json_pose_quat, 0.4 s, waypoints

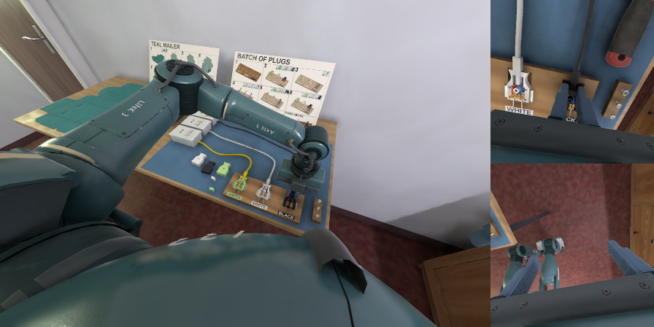R 328 -350 201, 0 0 -100, 0 -100 0, 110. L 406 -2 34, 0 0 -100, 0 -100 0, 14. Base. Head 23 49. Camera 101 31 481, 61 26 -75, 39 -92 0
{"right": {"position": [0.328, -0.350, 0.201], "rotation": [0.000, -1.000, 0.000, 0.000], "gripper": 0.110}, "left": {"position": [0.406, -0.002, 0.034], "rotation": [0.000, 1.000, 0.001, 0.001], "gripper": 0.014}, "base": [0.000, 0.000, 0.000], "head": [0.399, 0.849]}

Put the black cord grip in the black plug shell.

{"right": {"position": [0.329, -0.350, 0.201]}, "left": {"position": [0.406, -0.002, 0.024], "rotation": [0.000, 1.000, 0.001, 0.000], "gripper": 0.000}, "head": [0.397, 0.849]}
